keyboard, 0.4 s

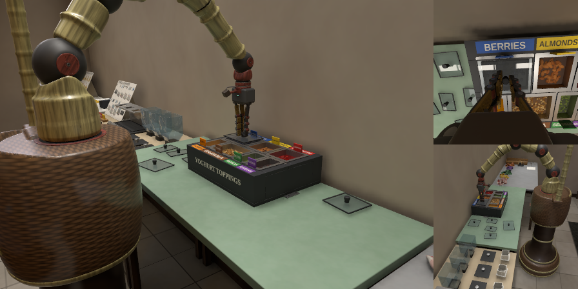R 99 348 1317, 0 100 0, 54 0 -84, 15. Base. Camera 491, -1 29 96, 100 3 0

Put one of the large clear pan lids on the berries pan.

> f8 s1 x15
